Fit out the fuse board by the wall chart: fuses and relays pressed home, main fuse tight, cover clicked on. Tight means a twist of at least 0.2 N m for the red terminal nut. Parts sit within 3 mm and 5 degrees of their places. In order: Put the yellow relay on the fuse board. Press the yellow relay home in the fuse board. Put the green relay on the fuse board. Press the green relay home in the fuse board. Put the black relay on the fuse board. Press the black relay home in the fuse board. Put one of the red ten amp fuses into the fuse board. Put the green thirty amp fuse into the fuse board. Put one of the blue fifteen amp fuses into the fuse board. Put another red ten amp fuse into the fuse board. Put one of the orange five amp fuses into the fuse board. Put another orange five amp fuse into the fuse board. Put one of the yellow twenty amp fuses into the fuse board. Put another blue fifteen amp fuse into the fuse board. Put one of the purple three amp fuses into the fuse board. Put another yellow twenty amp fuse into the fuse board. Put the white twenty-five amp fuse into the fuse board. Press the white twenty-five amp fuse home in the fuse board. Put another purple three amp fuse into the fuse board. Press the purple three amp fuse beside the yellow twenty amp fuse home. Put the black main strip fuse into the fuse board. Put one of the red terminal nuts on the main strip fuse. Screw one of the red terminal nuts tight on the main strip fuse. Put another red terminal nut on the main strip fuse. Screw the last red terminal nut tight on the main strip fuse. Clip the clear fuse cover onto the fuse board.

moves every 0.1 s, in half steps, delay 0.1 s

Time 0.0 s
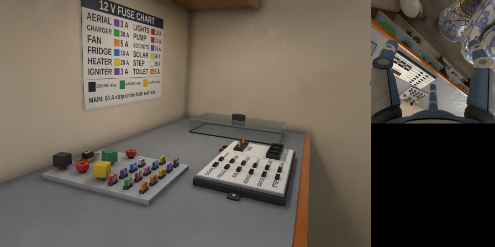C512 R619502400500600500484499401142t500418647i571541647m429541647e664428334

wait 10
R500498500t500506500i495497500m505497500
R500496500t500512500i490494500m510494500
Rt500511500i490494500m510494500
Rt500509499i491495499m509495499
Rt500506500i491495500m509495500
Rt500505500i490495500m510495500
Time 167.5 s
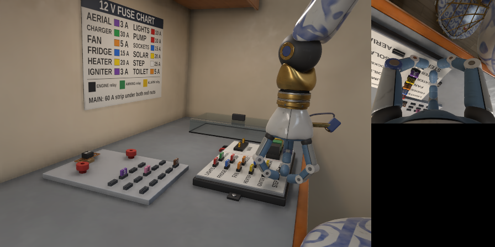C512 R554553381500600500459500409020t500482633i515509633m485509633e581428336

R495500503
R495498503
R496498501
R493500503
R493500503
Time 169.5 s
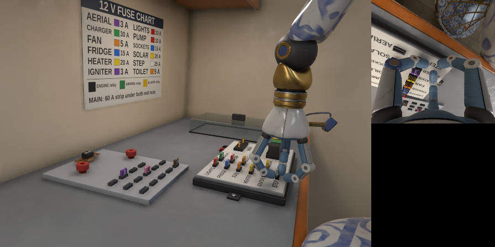C512 R552553382500600500458500409020t500482633i515509633m485509633e580428337

hold
hold
hold
hold
R486500507
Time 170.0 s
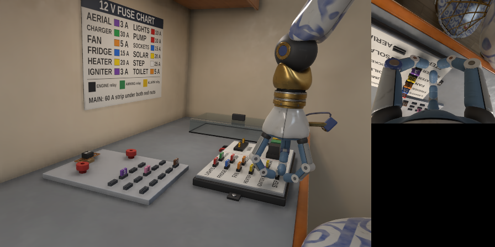C512 R552553382500600500458500409020t500482633i515509633m485509633e580428337

R484500509
R481500510
hold
R479500512
R477500511
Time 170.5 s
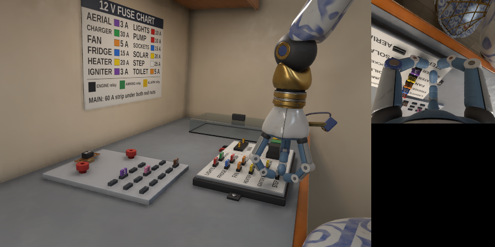C512 R552553382500600499457499410020t500482633i515509633m485509633e580428338

hold
hold
hold
Rt500501500
hold
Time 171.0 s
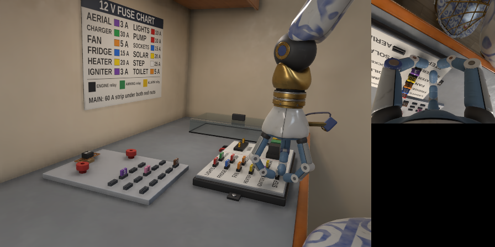C512 R552553382500600499457499410020t500481633i515509633m485509633e580429338

hold
hold
hold
hold
Rt500501499
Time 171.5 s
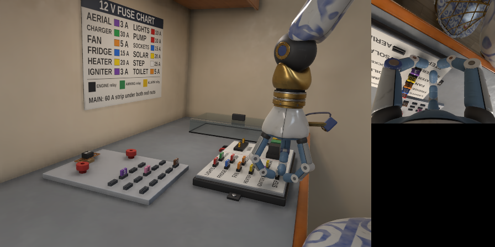C512 R552553382500600499457499410020t500481633i515509633m485509633e580429338

hold
hold
Rt500502500
hold
hold
